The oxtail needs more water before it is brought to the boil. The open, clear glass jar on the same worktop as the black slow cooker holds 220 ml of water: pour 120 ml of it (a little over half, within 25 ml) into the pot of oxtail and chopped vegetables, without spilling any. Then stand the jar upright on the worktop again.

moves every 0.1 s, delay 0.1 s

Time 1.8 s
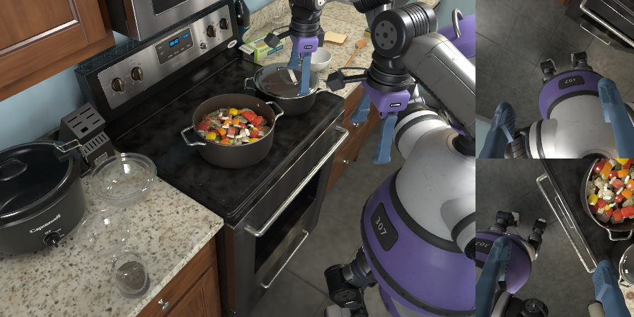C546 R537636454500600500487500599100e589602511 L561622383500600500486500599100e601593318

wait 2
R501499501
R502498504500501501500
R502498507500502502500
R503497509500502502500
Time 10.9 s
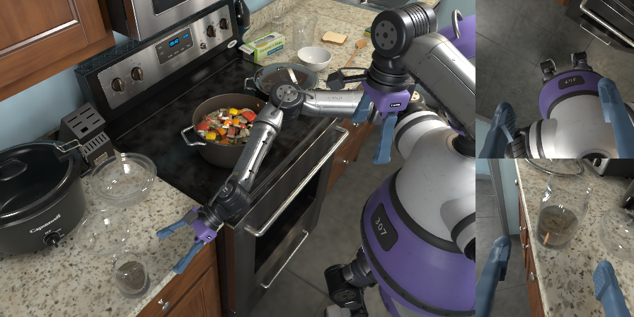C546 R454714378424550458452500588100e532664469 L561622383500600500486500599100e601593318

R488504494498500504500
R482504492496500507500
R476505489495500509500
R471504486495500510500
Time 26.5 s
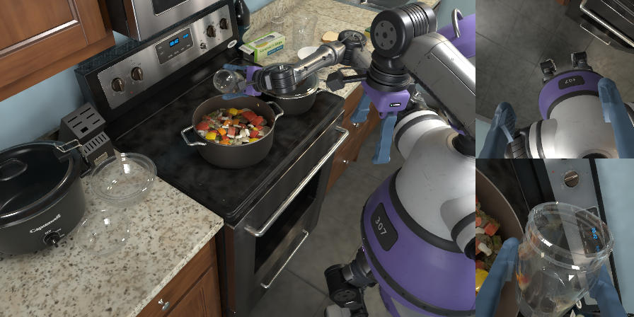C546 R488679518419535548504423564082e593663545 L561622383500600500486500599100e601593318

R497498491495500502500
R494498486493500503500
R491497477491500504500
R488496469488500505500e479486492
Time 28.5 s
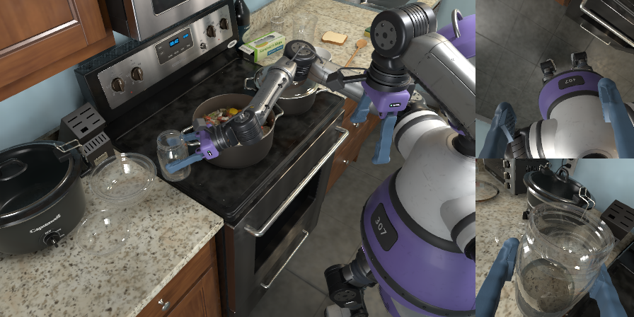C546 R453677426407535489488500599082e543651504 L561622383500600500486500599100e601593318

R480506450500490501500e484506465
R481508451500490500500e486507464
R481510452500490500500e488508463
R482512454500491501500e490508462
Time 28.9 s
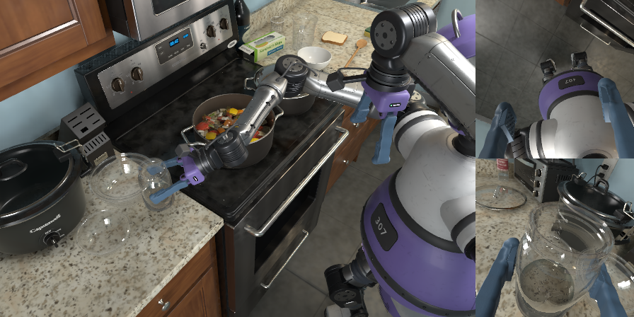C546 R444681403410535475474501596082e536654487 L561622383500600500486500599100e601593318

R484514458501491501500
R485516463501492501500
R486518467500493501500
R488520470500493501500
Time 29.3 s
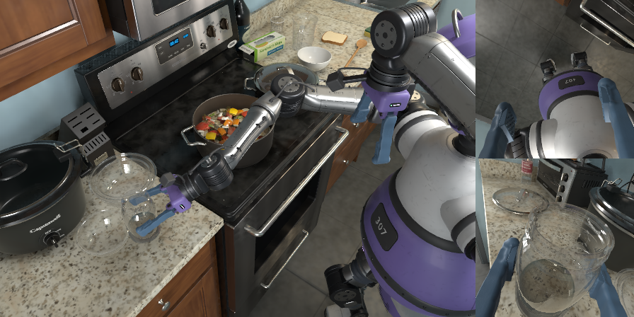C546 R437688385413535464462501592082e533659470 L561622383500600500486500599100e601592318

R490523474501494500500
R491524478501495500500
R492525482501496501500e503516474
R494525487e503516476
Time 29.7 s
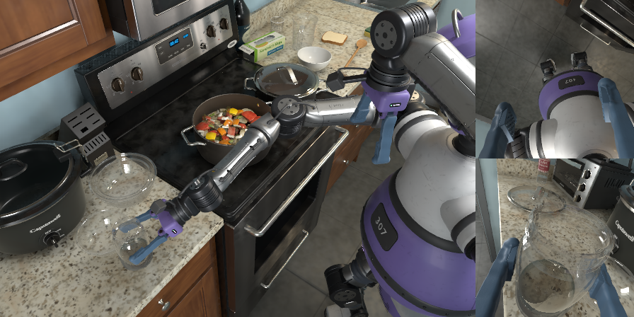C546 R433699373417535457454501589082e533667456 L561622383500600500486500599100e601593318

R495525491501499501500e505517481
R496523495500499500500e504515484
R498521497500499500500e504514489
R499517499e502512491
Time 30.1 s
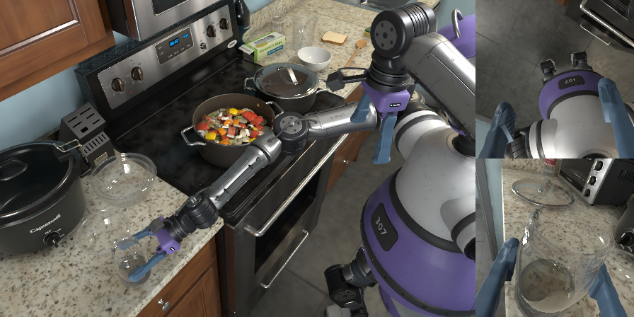C546 R431710368418535455452501588082e535674447 L561622383500600500486500599100e601593318

R500515499e502510492
R500511500
R500508500
R500505501
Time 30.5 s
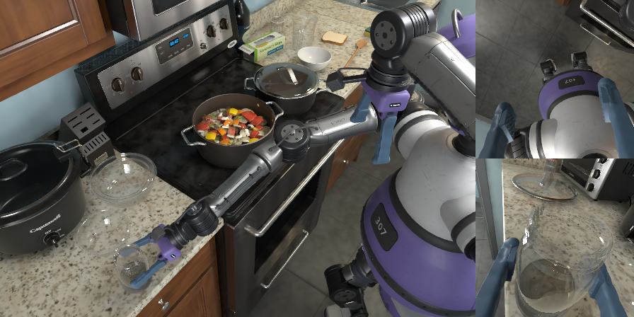C546 R431716368418534455452500588082e536678443 L561622383500600500486500599100e601593318

hold
hold
R500501500
hold
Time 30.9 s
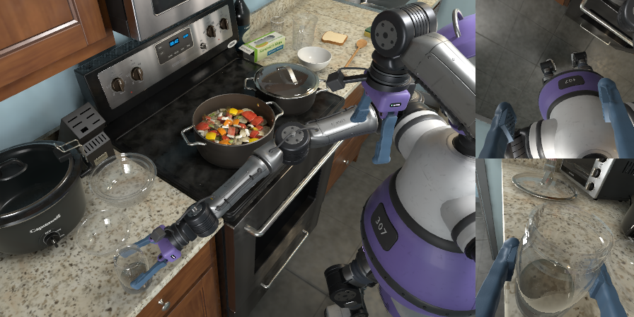C546 R431717368418534455452501588082e536679443 L561622383500600500486500599100e601593318

hold
R500500500
hold
hold
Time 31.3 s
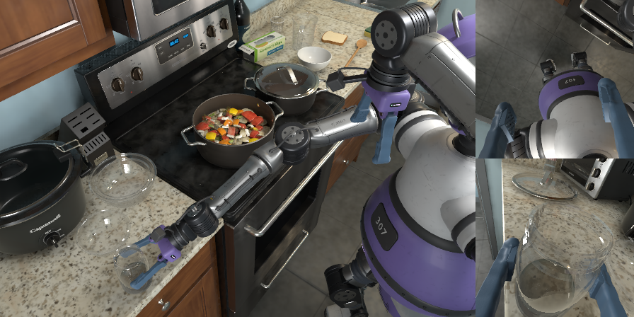C546 R431717368418534455452500588082e536679443 L561622383500600500486500599100e601593318

hold
R500500500500500500517
hold
hold
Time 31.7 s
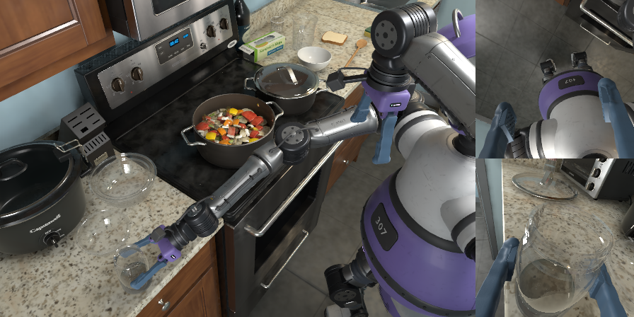C546 R431717368418534455452501588082e536679443 L561622383500600500486500599100e601593318

hold
R500500500
R502501501
R506502503
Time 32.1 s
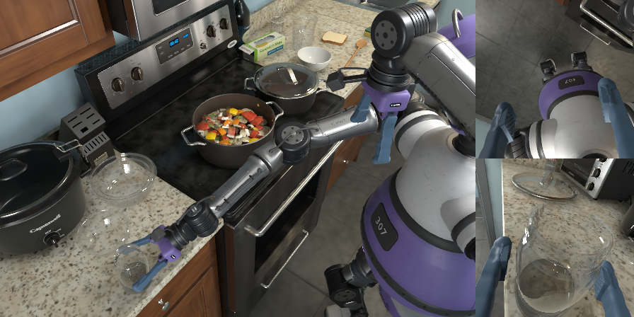C546 R431717368418534455452500588099e536679443 L561622383500600500486500599100e601593318

R511501507
R517499509
R524498513
R530497515e498498545
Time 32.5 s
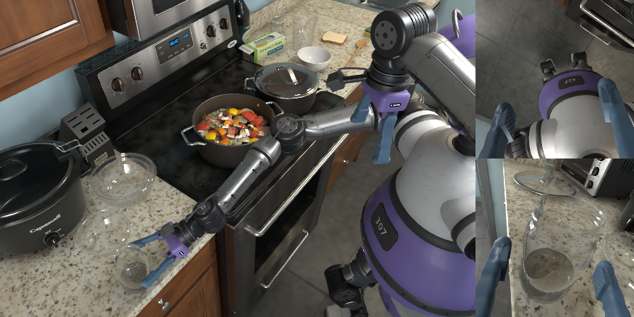C546 R439717372418534455452500588099e534680458 L561622383500600500486500599100e601593318

R533495517e499496542
R533493517
R528492515
R522493512
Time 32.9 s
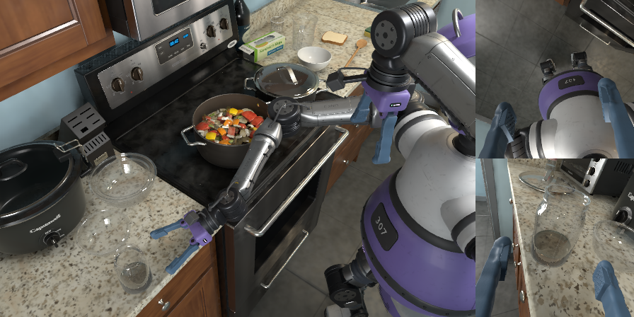C546 R451714379418534455452500588099e533679472 L561622383500600500486500599100e601592318

R515495508
R509497504
R504499501
hold
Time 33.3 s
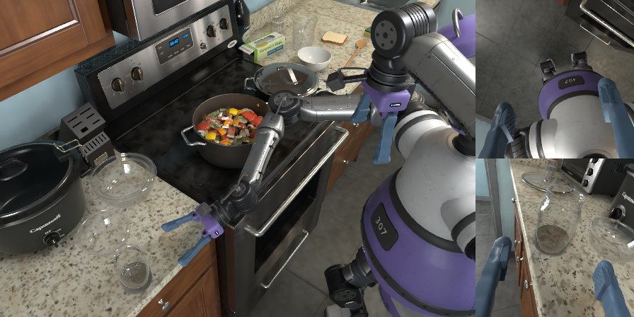C546 R457712382418534455452501588099e534678479 L561622383500600500486500599100e601592318

hold
hold
R500500500
hold
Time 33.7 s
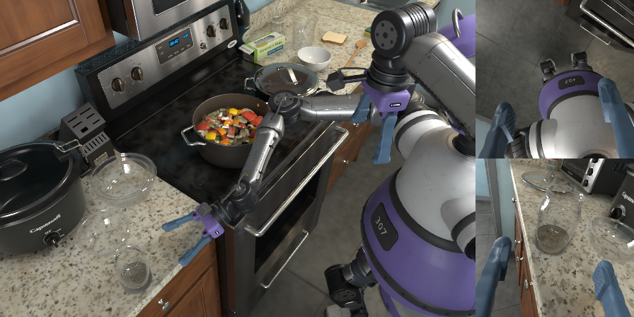C546 R457712382418534455452500588099e534678479 L561622383500600500486500599100e601592318

hold
hold
hold
hold
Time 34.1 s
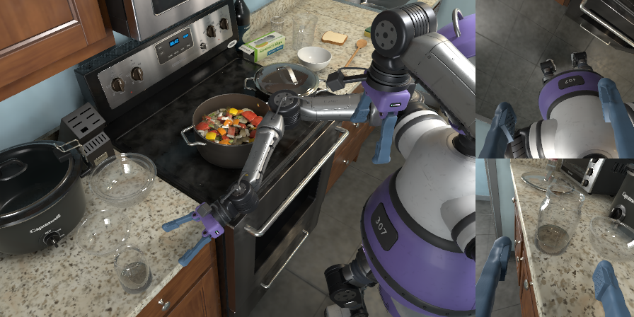C546 R457712382418534455452500588099e534678479 L561622383500600500486500599100e601592318

hold
hold
hold
hold
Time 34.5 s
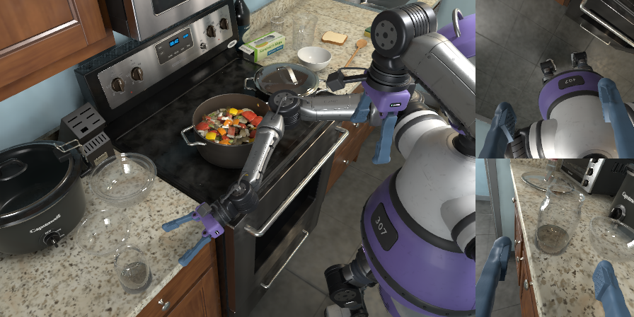C546 R457712382418534455452500588099e534678479 L561622383500600500486500599100e601592318

hold
hold
hold
hold
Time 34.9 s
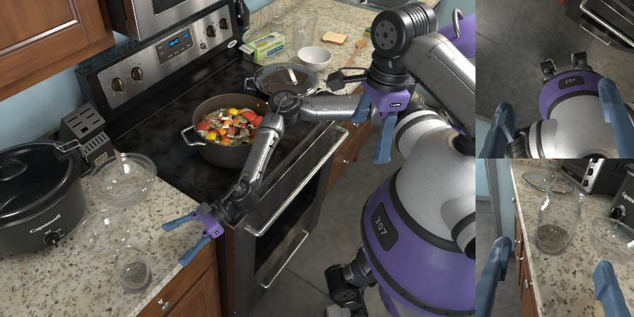C546 R457712382418534455452500588099e534678479 L561622383500600500486500599100e601592318

done
